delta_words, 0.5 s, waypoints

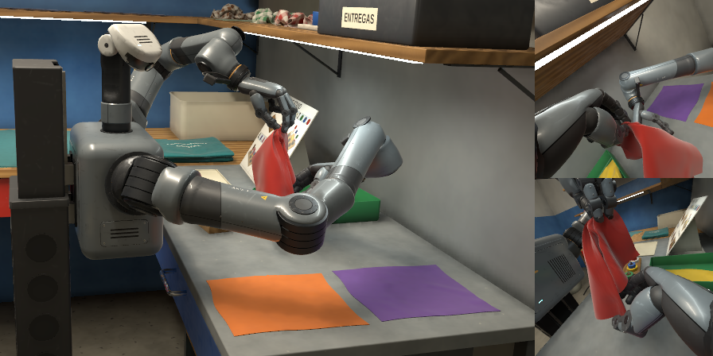R 84 418 1512, -72 64 -27, -36 -1 93, 32, tips 17 23 123, 26 71 125, 6 71 125, -13 40 67. L 37 267 1559, 33 94 -7, -92 34 21, 0, tips 17 -48 120, 25 -62 125, 6 -62 122, -14 -43 57. Base. Camera 549, 1 24 97, 100 -5 0

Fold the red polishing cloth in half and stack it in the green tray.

R left 8 down 3 near 3 tipaway 5 cw 7 tipleft 2 close 16t500507500i500490500m500490500r500500500 L right 0t504480489i499517493m500508496r500500500 B500500500
